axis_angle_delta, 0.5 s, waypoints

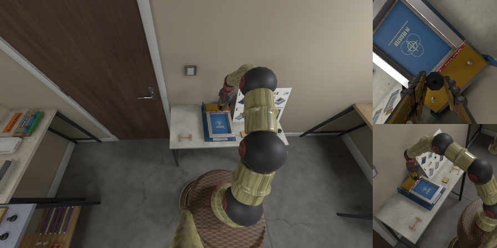R 707 -61 1012, 0 -1 -100, 66 75 0, 34. Base. Camera 47 194 1895, 48 2 -88, 5 -100 0

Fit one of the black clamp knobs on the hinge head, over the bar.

position: 3.7 8.0 -1.1; rotation: 0.03 -0.01 1.00 21.3; gripper: 0.0
base: 0.0 0.0 0.0
